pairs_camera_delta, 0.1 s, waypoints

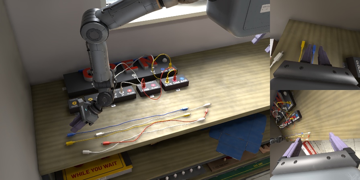R 638 -223 1343, -53 70 49, 84 34 42, 94. L -278 169 1214, -72 65 22, -31 -59 75, 25. Base. Camera 897, 0 -79 -62

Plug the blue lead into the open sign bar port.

R: position x=+0 y=-1 z=+1 | L: position x=-14 y=+24 z=+14 rotation rx=+0.0 ry=-0.8 rz=-0.6 grip=-7
